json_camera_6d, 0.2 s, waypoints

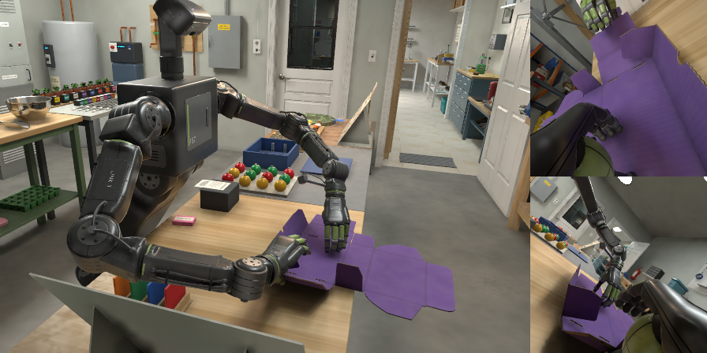R 56 212 965, 32 54 78, 37 -83 42, 66, tips 17 5 125, 21 86 126, 4 85 125, -13 86 122, -27 86 110. L 191 201 1217, -3 94 34, 6 -34 94, 58, tips 15 -9 125, 21 -82 126, 4 -83 125, -12 -83 122, -27 -82 111. Base. Camera 617, 3 -94 -34
{"right": {"position": [0.056, 0.212, 0.965], "rotation": [-0.872, -0.155, 0.464, 0.371, -0.827, 0.423], "gripper": 0.066, "thumb": [0.017, 0.005, 0.125], "index": [0.021, 0.086, 0.126], "middle": [0.004, 0.085, 0.125], "ring": [-0.013, 0.086, 0.122], "little": [-0.027, 0.086, 0.110]}, "left": {"position": [0.191, 0.201, 1.217], "rotation": [-0.997, -0.050, 0.051, 0.065, -0.336, 0.940], "gripper": 0.058, "thumb": [0.015, -0.009, 0.125], "index": [0.021, -0.082, 0.126], "middle": [0.004, -0.083, 0.125], "ring": [-0.012, -0.083, 0.122], "little": [-0.027, -0.082, 0.111]}, "base": [0.000, 0.000, 0.000]}

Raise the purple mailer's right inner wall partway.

{"right": {"position": [0.086, 0.181, 0.973], "rotation": [-0.864, -0.248, 0.438, 0.448, -0.777, 0.443], "gripper": 0.070, "thumb": [0.016, 0.002, 0.124], "index": [0.021, 0.089, 0.126], "middle": [0.004, 0.089, 0.125], "ring": [-0.013, 0.090, 0.122], "little": [-0.027, 0.089, 0.109]}, "left": {"position": [0.189, 0.213, 1.225], "rotation": [-0.997, -0.053, 0.048, 0.064, -0.343, 0.937], "gripper": 0.056, "thumb": [0.015, -0.014, 0.125], "index": [0.021, -0.085, 0.125], "middle": [0.004, -0.085, 0.126], "ring": [-0.012, -0.083, 0.122], "little": [-0.028, -0.086, 0.109]}, "base": [0.000, 0.000, 0.000]}
